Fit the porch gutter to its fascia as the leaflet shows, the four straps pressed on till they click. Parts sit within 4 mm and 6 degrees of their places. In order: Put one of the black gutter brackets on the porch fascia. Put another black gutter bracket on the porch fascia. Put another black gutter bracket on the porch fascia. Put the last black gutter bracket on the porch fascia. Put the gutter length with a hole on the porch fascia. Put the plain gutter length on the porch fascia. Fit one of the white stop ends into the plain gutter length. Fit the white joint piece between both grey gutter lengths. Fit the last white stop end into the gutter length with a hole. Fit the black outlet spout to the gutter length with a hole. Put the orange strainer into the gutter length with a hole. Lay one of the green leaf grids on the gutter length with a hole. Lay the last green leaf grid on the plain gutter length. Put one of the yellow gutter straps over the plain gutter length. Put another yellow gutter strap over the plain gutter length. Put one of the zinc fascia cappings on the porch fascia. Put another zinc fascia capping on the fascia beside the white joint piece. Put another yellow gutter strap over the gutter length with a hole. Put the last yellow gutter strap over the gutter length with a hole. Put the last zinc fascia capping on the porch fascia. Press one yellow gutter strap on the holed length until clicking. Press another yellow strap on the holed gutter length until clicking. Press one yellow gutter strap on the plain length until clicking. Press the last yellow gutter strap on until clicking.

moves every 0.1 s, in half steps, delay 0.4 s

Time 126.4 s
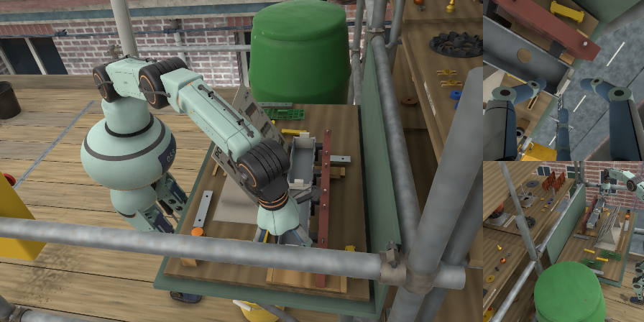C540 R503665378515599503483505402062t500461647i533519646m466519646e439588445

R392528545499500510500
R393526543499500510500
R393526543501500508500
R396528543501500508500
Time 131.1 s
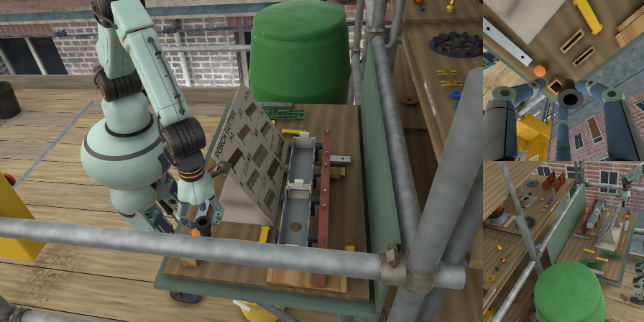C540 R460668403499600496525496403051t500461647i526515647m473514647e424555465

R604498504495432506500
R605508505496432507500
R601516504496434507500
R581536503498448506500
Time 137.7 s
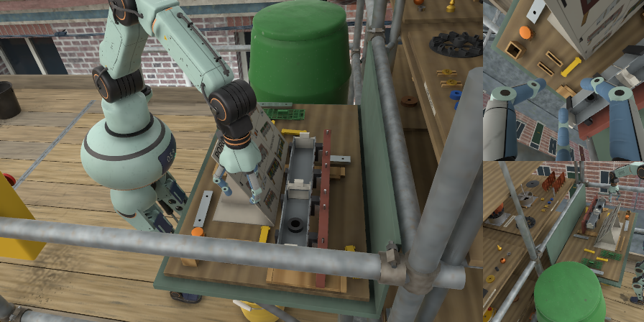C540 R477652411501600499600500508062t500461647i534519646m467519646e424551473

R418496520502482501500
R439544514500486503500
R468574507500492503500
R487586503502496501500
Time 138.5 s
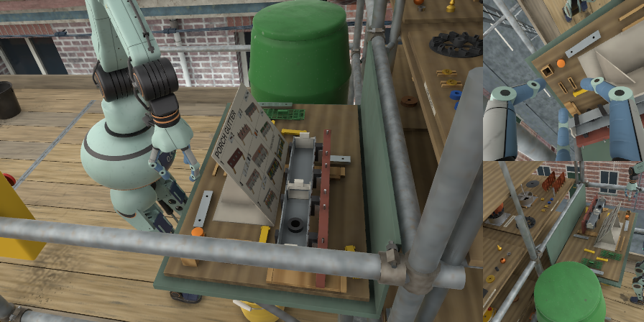C540 R444648419500600500594500533062t500461647i534519646m467519646e409541482

R499590502
R497590500
R500588500
R500580500
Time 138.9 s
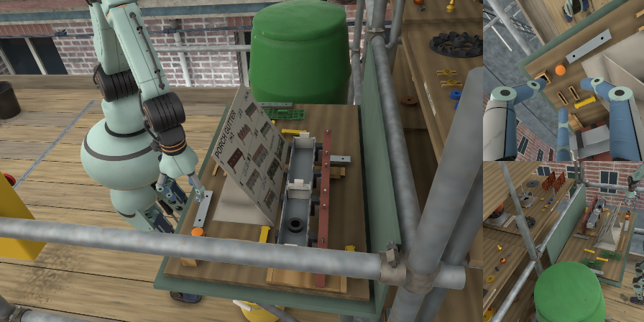C540 R444668419500600501594500533062t500461647i534519646m467519646e416547472

R500560500
R499540502
R499518502
hold
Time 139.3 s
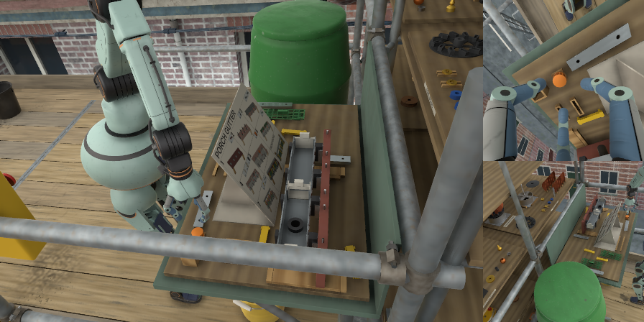C540 R444688419500600501594500533062t500461647i534519646m467519646e422556462

hold
R503512500
R506524500t500504499i495498499m505498499
R506530500t500503500i498499500m502499500
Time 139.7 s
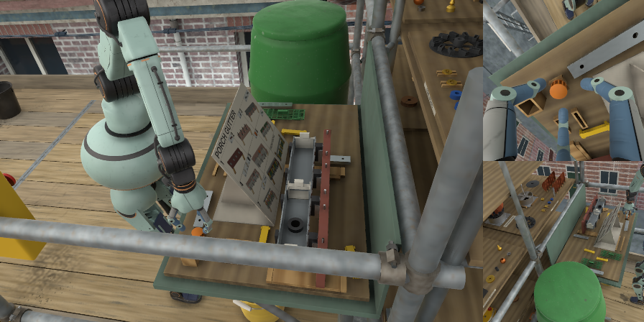C540 R444695419500600500594500533062t500461647i534519646m467519646e424559459

R503526500t500504499i495498499m505497499
R500516500t500499501i501501501m499500501
Rt500500501i500500501
hold
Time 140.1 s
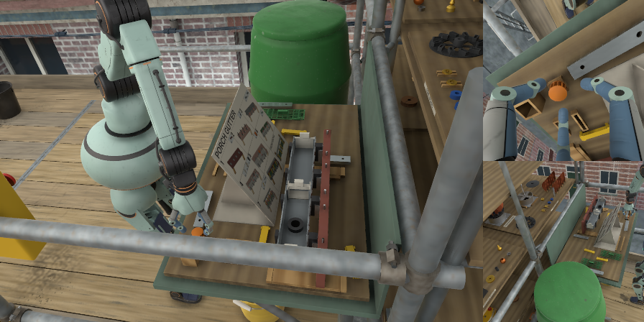C540 R445699419500600500594500533058t500462646i532518646m468518646e426562457

hold
Rt500507500m504498501
Rt500507500m503499501
Rt500507500m503499501
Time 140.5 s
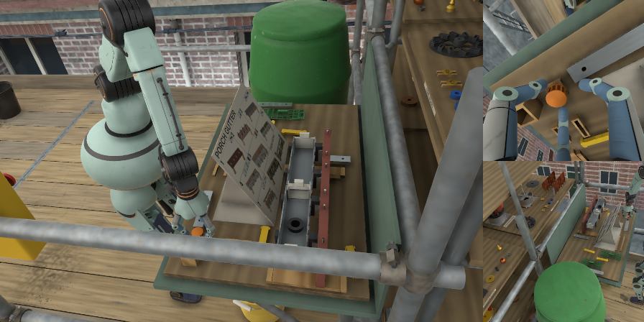C540 R445702419500600500594500533056t500464647i531518647m469518647e426563456

Rt500505500m503498501
Rm503498501
Rm504498501
Rt500502499m505497500
Rt500503498m505497499
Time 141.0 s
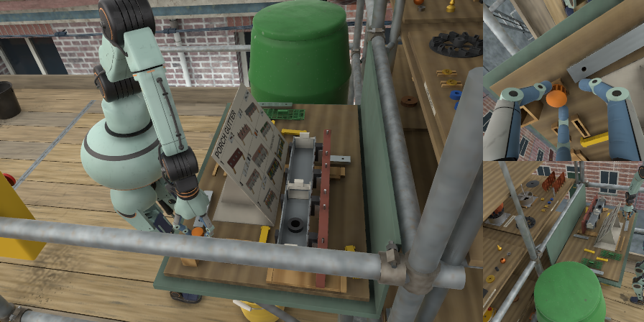C540 R445702419500600500594500533049t500472647i531518647m472517648e426563456

Rm506497499
Rt500503498m506496498
hold
Rt500503499
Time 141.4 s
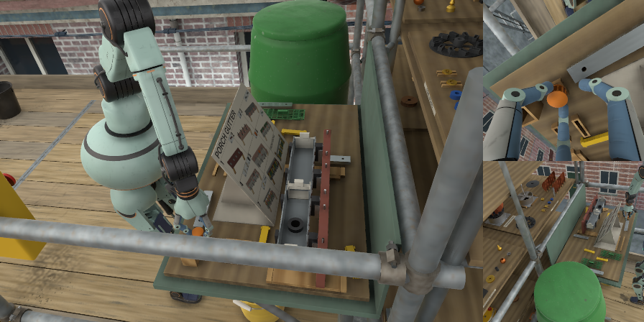C540 R445701419500600500594500533045t500473647i531518647m476514649e426563456

Rt500503501
R500488500
R500470500t500503501
R500442500
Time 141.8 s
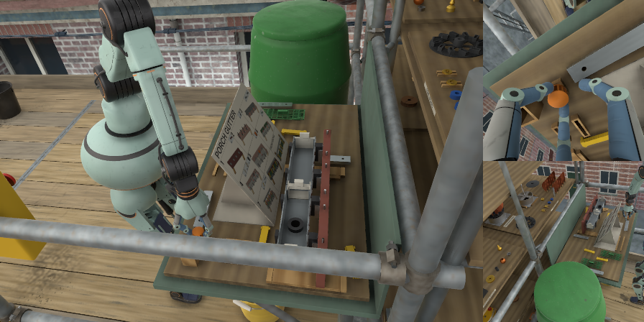C540 R445701419500600500594500533043t500474646i531518647m477514648e426563456

R500416500
R500396500
R500384500
R501380498
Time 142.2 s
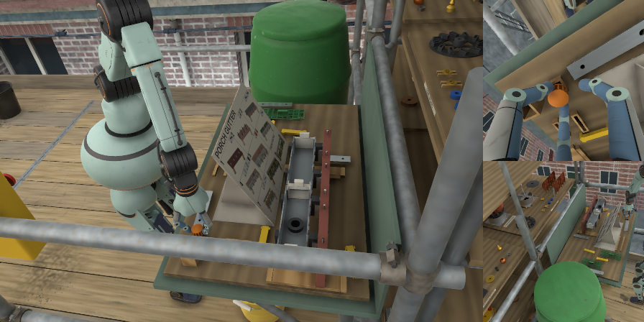C540 R445695419500600500594500533043t500473648i531518647m478514648e424559459

R505380497499498502500
R518384494499488502500
R539390491499474502500
R567412486496454502500
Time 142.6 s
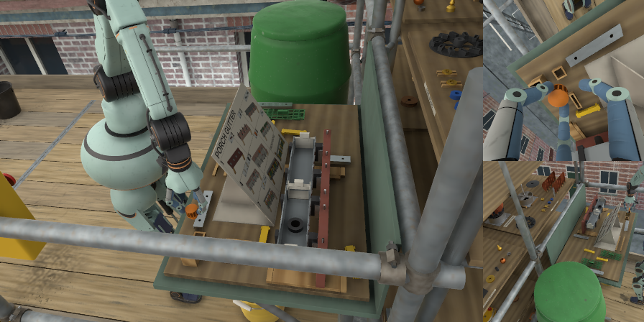C540 R445670419501600500594500533043t500474648i531518647m478514648e415547473

R590436479495438503500
R600456477495430503500
R600470477493430505500
R600484477493430505500
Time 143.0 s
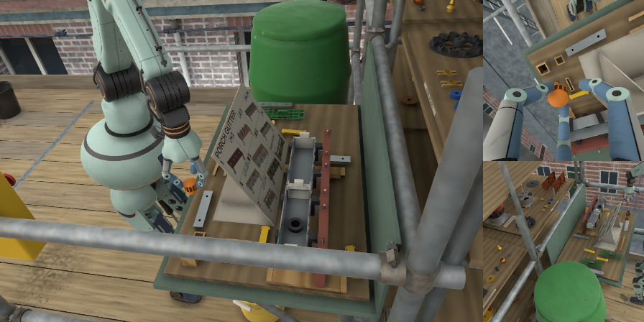C540 R453647417500600497586502551043t500474648i531518647m478514648e412542482

R602498478495430506500
R603514477495430506500
R603528477495430506500
R600542477494432508500
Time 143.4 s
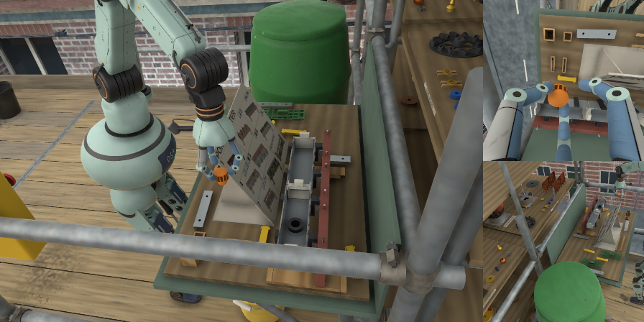C540 R474639412498600492549508587043t500474648i531518647m478514648e422547478

R596556479494434508500
R579572483495446506500
R560584488496460505500
R532588493496478502500
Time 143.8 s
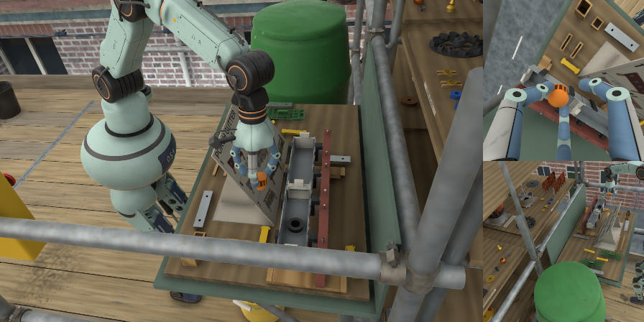C540 R496644407497599487498513599043t500474648i531518647m478514648e436560471

R511584496497490500500
R501564498
R500542500
R500518500
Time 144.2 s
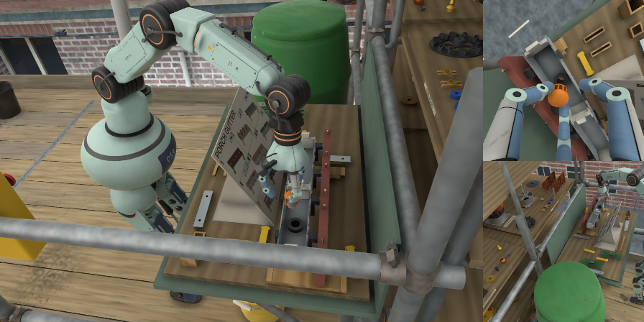C540 R510661404497599483467515593043t500474648i531518647m478514648e447574466

R499506502
hold
hold
R503504500502502501500
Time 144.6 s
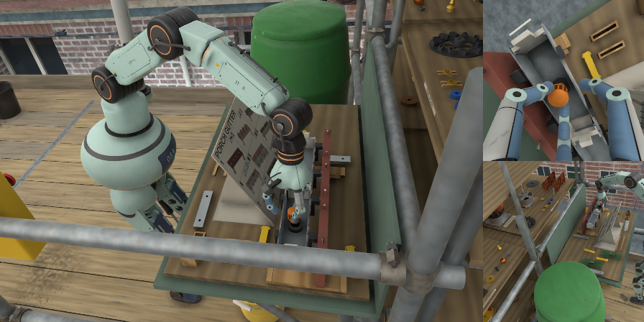C540 R510671404497598483466515593043t500474648i531518647m478514648e449577464

R504506501503502503500
R504508501503502505500
R504506501
R502510501502500504500
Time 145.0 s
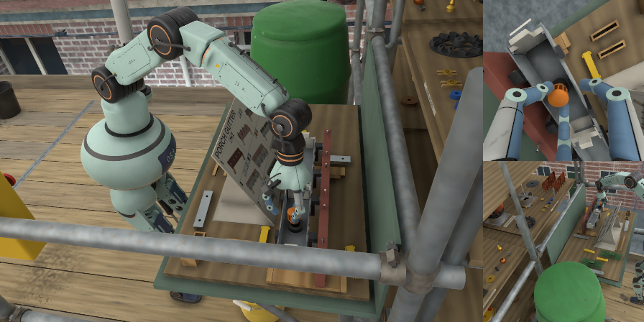C540 R510671404497599483466515593043t500474648i531518647m478514648e450578464

R502510501
R502510501500500500500
hold
R499502504501500498500
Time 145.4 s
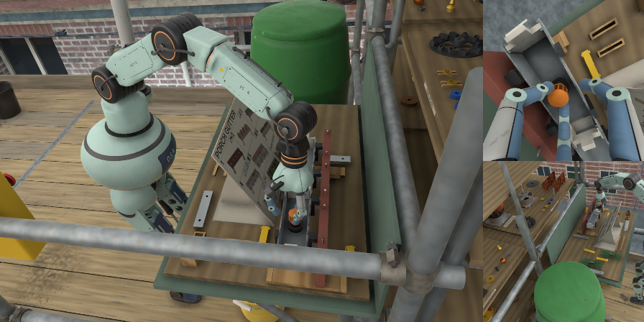C540 R511673404493599485467512593043t500474648i531518647m478514648e451581463

R500502506506500500500
R500504500513500497500
R500506494518500497500
R498510490521500497500t500499498
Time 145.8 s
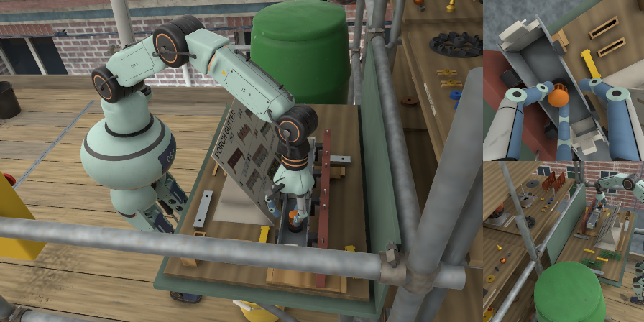C540 R511675405494599485467512594043t500474648i531518647m478514648e452581463

R497510487518500497500t500497498
R498510493513500497500
R497508497t500500498
Rt500504498
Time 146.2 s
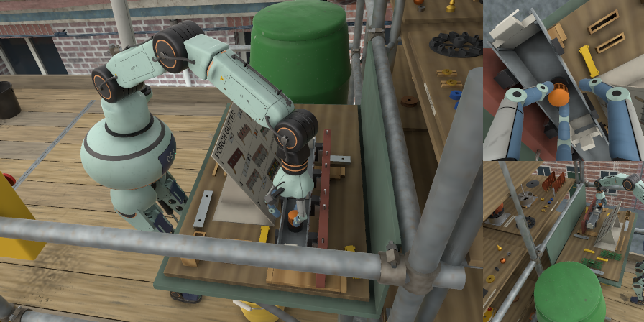C540 R511676404495600497467501594043t500473648i531518647m479514648e451586459

Rt500507499
hold
hold
Rt500500501m502498499
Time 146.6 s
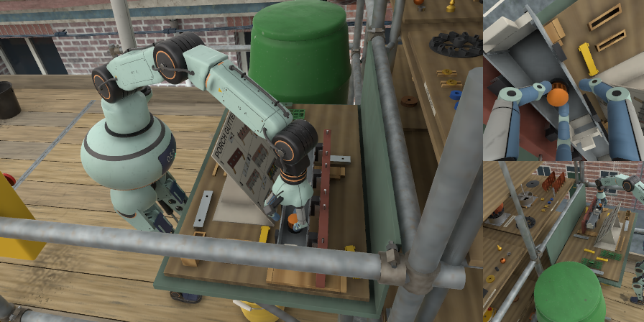C540 R511677404496600503466496594043t500471645i531518647m480513647e451589457

Rt500499500m501499500
R500492500t500498499i501501500m499500500
R500482500t500497499i503502500m497501500
R500476500t500495500i505503500m495502500
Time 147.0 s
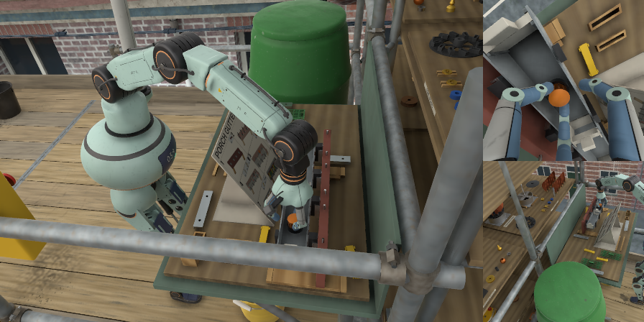C540 R511677403496600503466496594042t500473646i531518647m479514648e451589457

R500478500t500493500i503502500m489506499
R500486500t500495501i499499500m491504499
Ri497498500
Rt500499501
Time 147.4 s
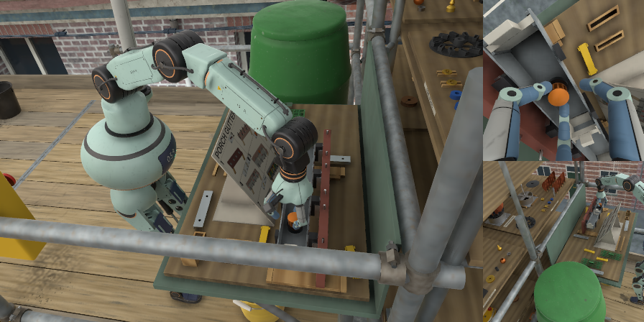C540 R510674403497600503466496594048t500469646i533519647m477515648e451588457

Rt500499500
Rt500506500i495497500m506496500
R492492501t500508500i490494500m510494500
R482484506500502500500t500502499i497498499m503498499
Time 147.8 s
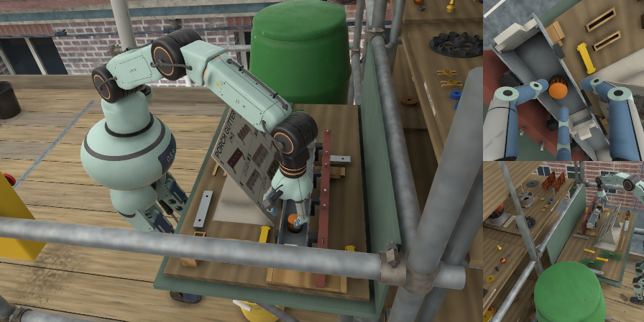C540 R510672403496600503466496594057t500464647i532519647m468519647e450587457

R479472534498504499500t500506498i492495497m508495497
R480464567498506499500t500502499i498499499m502499499
R483456592499510502500t500506499i493496498m507496498
R482454602499510502500t500508498i491495497m510494497
R482452608500510500500t500502501i499500501m500500501
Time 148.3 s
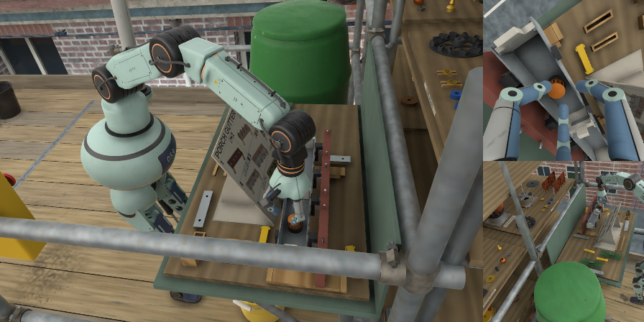C540 R508670405497600502468497595044t500469646i526515646m475515646e448580460

R483450611502510501500t500500501i500500501m500500501
R483452611502512501500t500496502i505503503m495503503
R484454609500512500500t500499501i503501502
R483452611500510500500i502501501
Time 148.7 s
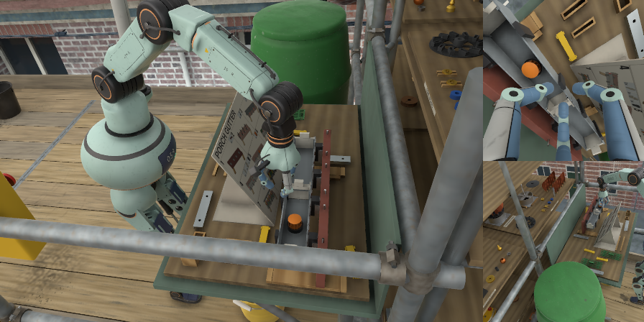C540 R504661425497600501474498596026t500477644i518510644m483510644e442562474

R481454610502510501500
R480458611502512501500
R477462611502514501500
R473466610500514500500
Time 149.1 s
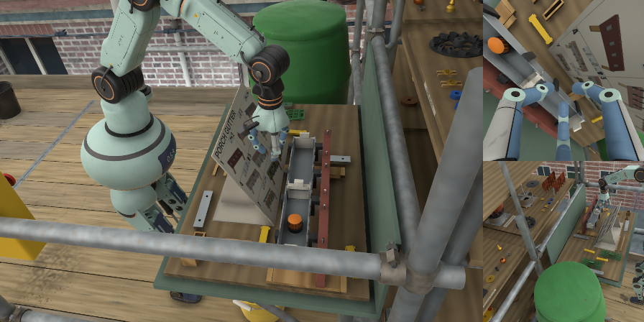C540 R500651449498600500482499598034t500475646i522512646m479512647e433549488

R469470612500514500500
R466474612501514498500
R463478613503514500500
R459480611502516501500
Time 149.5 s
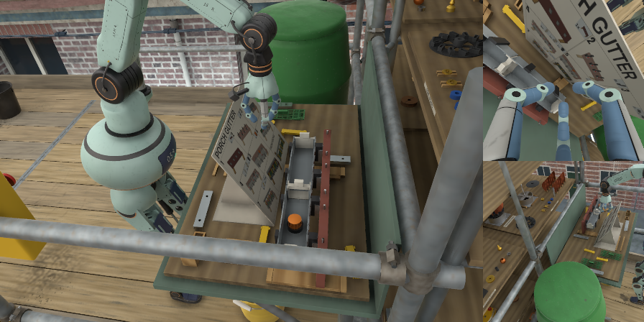C540 R495642473498600500491499600034t500475647i522513646m479512647e422541500

R460482610500518500500
R459484611500518500500
R459488611501516498500
R462502607503514500500
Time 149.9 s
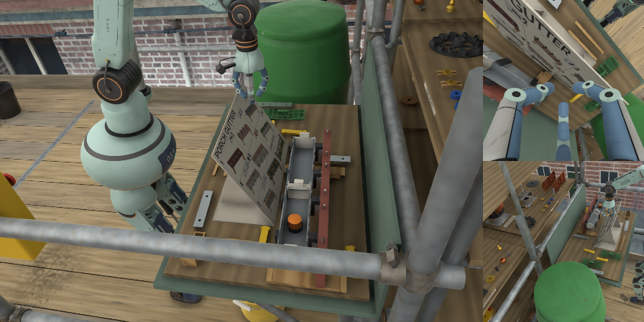C540 R487637497499600500502500600034t500475647i522513646m479512647e410536508

R468522601502514501500
R478552579502510501500
R492574553503506500500
R501584530503504500500
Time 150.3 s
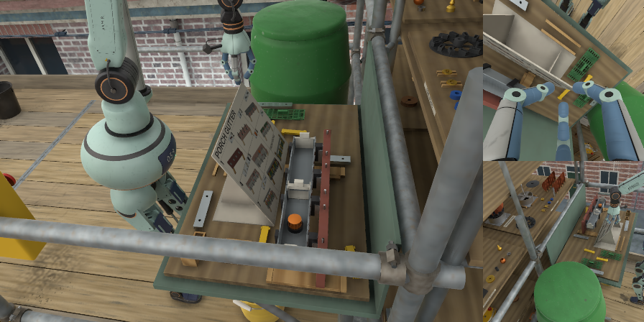C540 R478634521501600499514500599034t500475647i522513646m479512647e401534511

R504588517
R507590511
R508588509500500500500
R506588508
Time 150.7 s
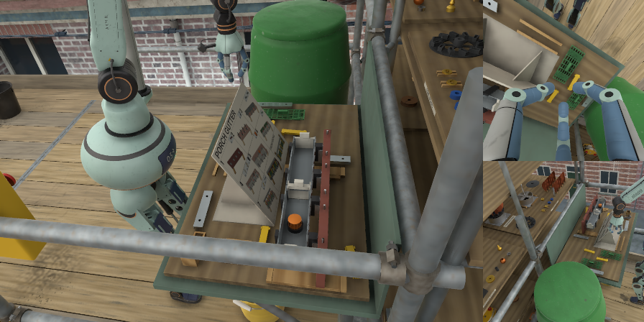C540 R474647536500600500521500598034t500475647i522513646m479512647e408536515

R506588508
R506586508
R506586508
R506584508
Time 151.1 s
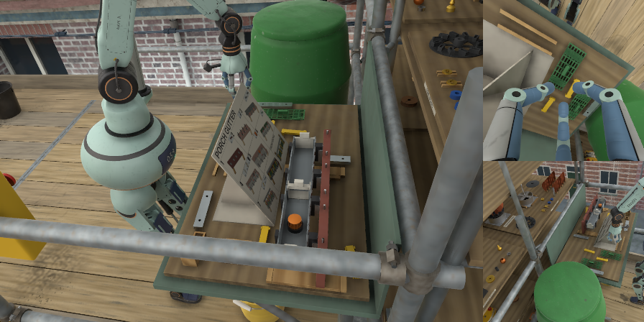C540 R476666538500600500522500598034t500475647i522513646m479512647e422541519

R506578508
R506558505
R503536503
R500516500
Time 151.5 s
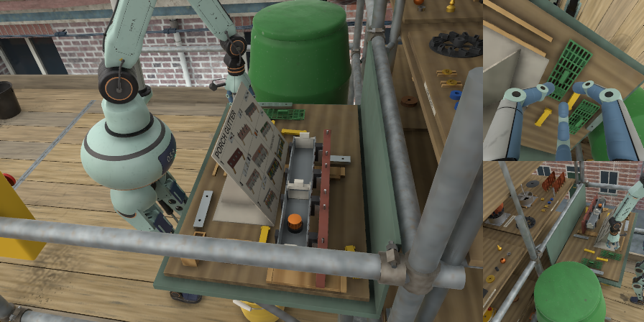C540 R477685540499600500522500598034t500475647i522513646m479512647e438550525

hold
R500500500
hold
hold
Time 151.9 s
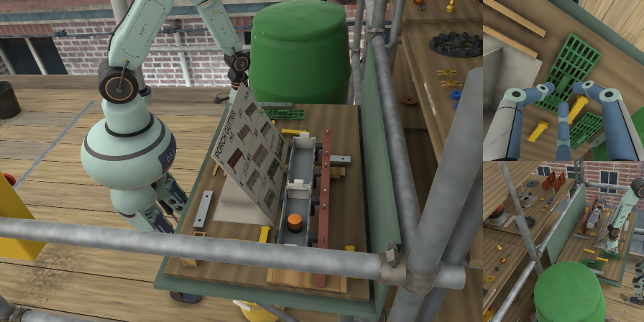C540 R478696541500600500522500598034t500475647i522513646m479512647e444556527

R503504503
R505512504
R505524504
R503532503498502499500
R502528501
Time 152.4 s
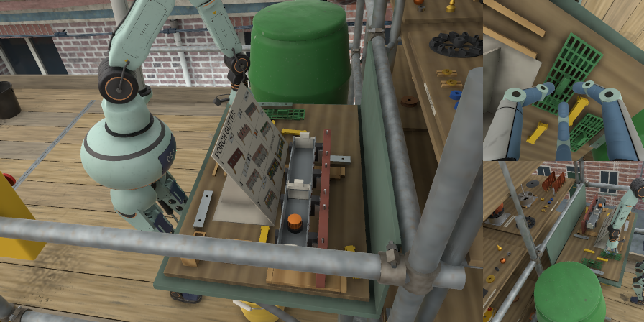C540 R479697541500600500522500598034t500475647i522513646m479512647e445556527

R500518500
R500508500
hold
hold
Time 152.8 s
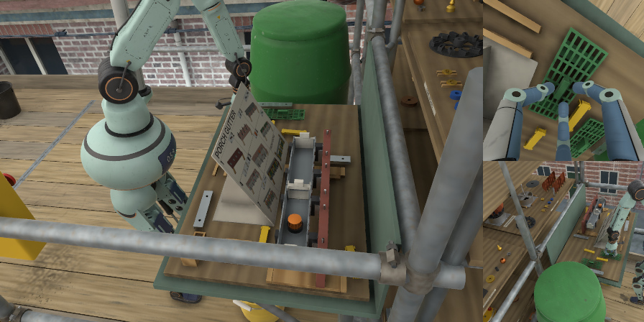C540 R479703542500600499523501597034t500475647i522513646m479512647e449560529

Rt500504502i496498501m504498501
Rt500505501
Rt500505501
Rt500505501i496497500m505497499
Rt500506500i495497499m505497499
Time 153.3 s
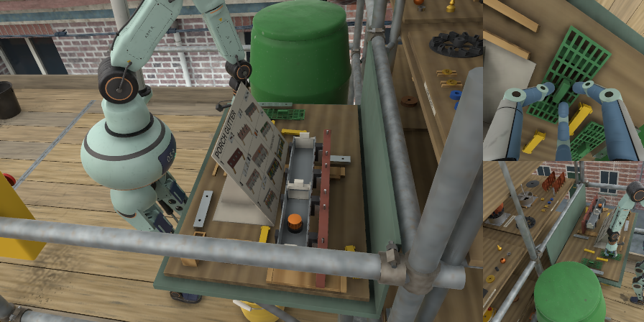C540 R479704542501600499522501597033t500476647i522512647m479512647e449561529

Rt500507499i495497499
Rt500509498
Rt500509498i496498499m503497499
Rt500509498i495496499m504496498
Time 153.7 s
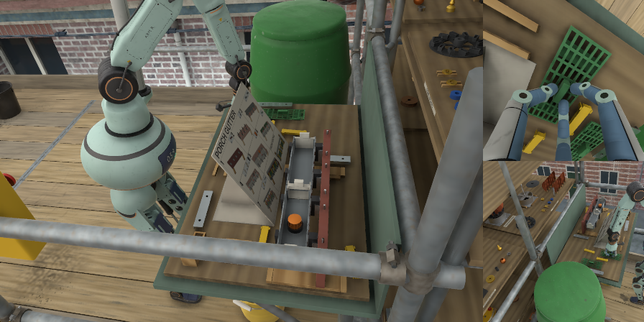C540 R479704542501600499522501597021t500482649i517509647m484509647e449561529

Rt500510496m505494497
Rt500512495i496493498m506492497
Rt500514493i496490496m505490496
R500498500t500515492
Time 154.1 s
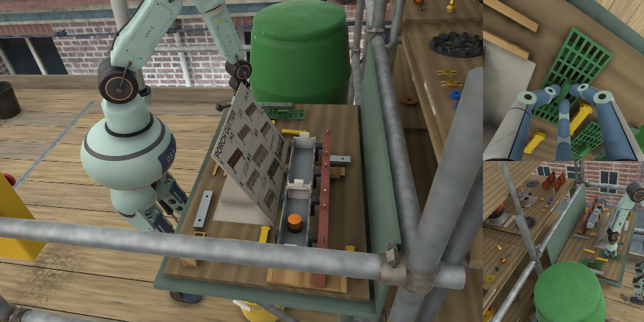C540 R479704542501600499522501597017t500486649i514510647m486510647e449561529

R500488500
R500472500
R500444500
R500416500
R500396500
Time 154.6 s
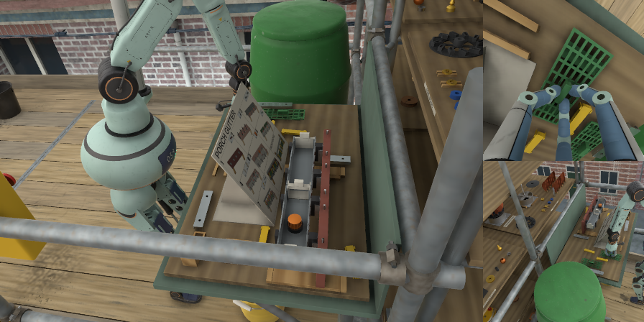C540 R479703542500600499523501597015t500487648i514510647m486510647e449560529

R501386498
R503380500
R502380501
R500380500
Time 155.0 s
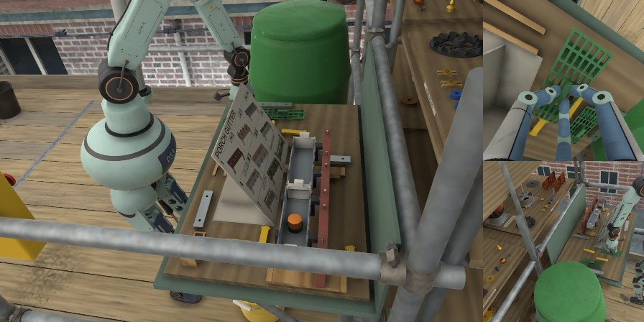C540 R479686542501600499522500597015t500487648i514510647m486510647e437550525

R501378498
R503380500
R504382495
R508388478500504500500
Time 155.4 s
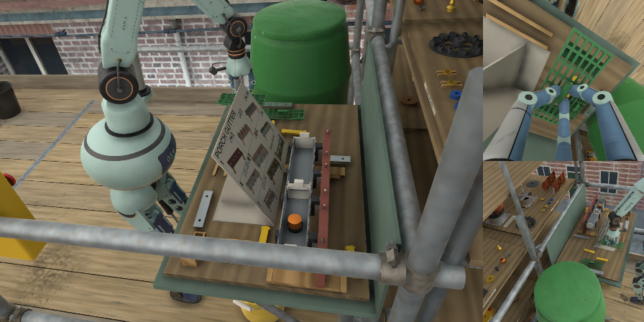C540 R479659542501600500522500597015t500487648i514510647m486510647e418539519

R516402456500508500500
R525436424500510500500
R532474399500512500500
R535502386500514500500
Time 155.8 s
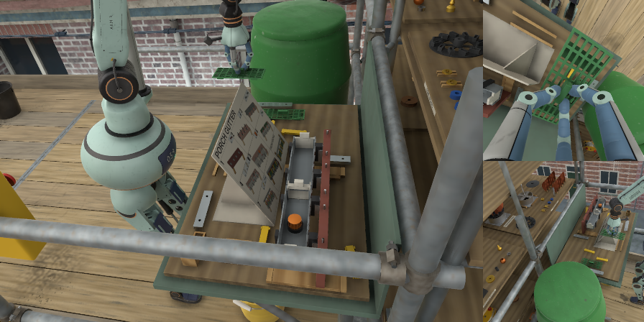C540 R479634539501600500523500597015t500487648i514510647m486510647e405535514

R535516383498514499500
R535522383498514499500
R535522383498514499500
R537522382497514497500
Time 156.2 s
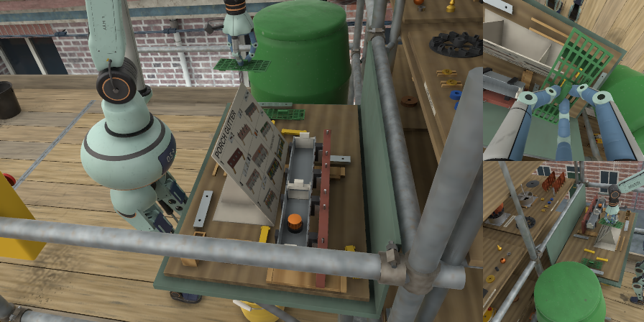C540 R485625520501600501532499595015t500487648i514510647m486510647e404535511

R537522382497516497500
R535524383498520499500
R533528386498524499500
R532534384498530496500
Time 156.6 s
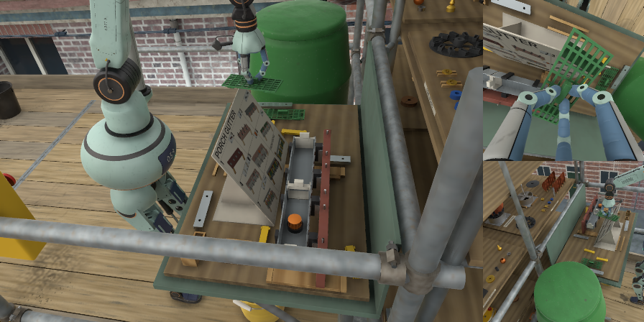C540 R493629495502600500541499591015t500487648i514510647m486510647e412537507

R531536385500536494500
R530540387500542494500
R529544388500548494500
R527548390500554494500
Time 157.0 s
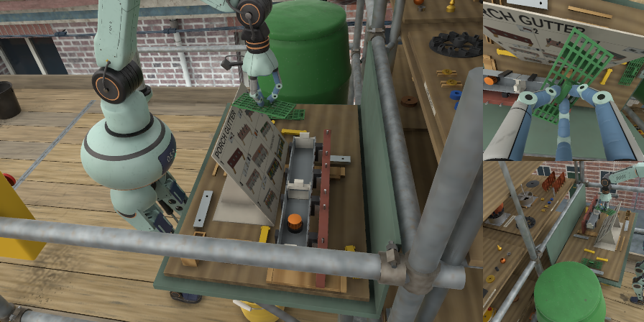C540 R500635470503600500557498582015t500487648i514510647m486510647e423542499

R526550388501560493500
R526552388501562493500
R524552390504562493500
R523552392504562493500
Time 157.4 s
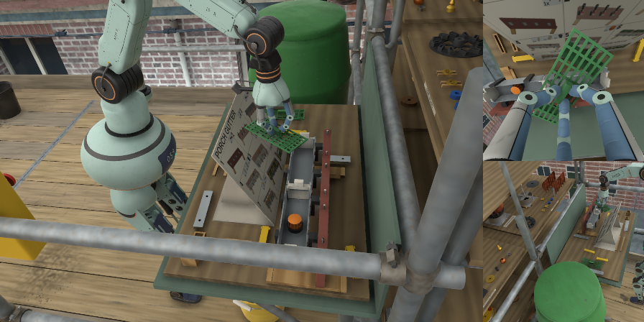C540 R506643446507600500581495558015t500487648i514510647m486510647e432550487

R522552393504562493500
R520550402504554493500
R515544416504544493500
R508534441501528496500
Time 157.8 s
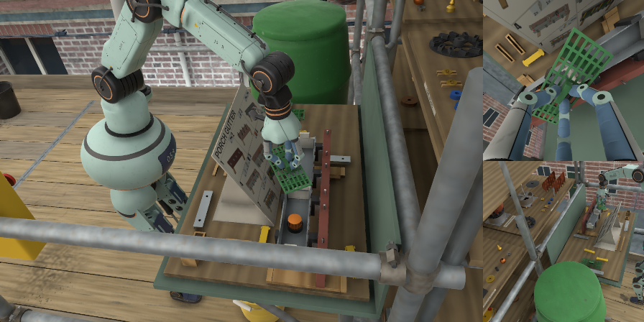C540 R511654422511599499598489516015t500487648i514510647m486510647e440562473

R500524466500512497500
R499512486
R498504496
hold
